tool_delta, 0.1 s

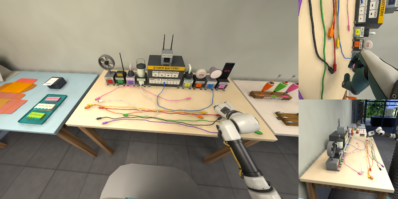R 459 517 359, 65 68 34, -46 0 89, 9, tips 18 30 107, 18 64 108, 7 44 74, -10 40 66, -21 39 60. Base. Camera 583, -1 74 68, 100 1 0

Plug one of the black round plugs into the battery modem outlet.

R505499505500500500501t501500500i500500500m500500500r500500500l500500500 B500500500
